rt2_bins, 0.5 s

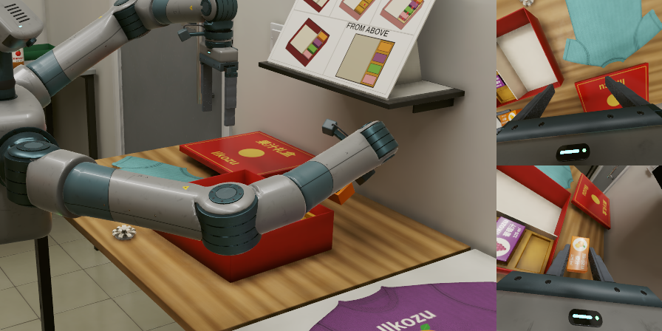R 691 -323 125, 15 79 -59, 86 19 47, 46. L 557 -7 212, 0 0 -100, 0 100 0, 128. Base. Camera -155 -1658 714, 41 85 -33, 90 -43 2

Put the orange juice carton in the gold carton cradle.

0 85 116 142 112 164 120 168 128 128 128 128 128 128 0 128 128 128
